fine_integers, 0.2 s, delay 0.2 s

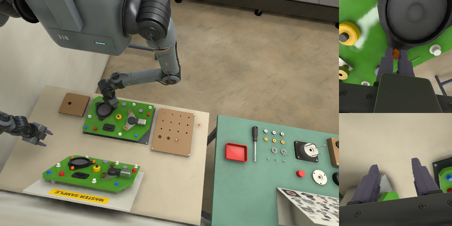R 370 -285 152, 0 0 -100, -99 15 0, 54. L 75 -15 72, 0 0 -100, -71 -70 0, 12. Base. Camera 540 354 1135, -40 -1 -92, -15 99 5
36987,-28507,15157,20485,-23789,-72,5378,7452,-1492,7152,28963,-12158,16,1221,0,0,0

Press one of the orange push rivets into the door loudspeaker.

36983,-28517,15159,20485,-23788,-71,5378,7464,-1498,6093,28957,-12157,25,6,-4,-3,0
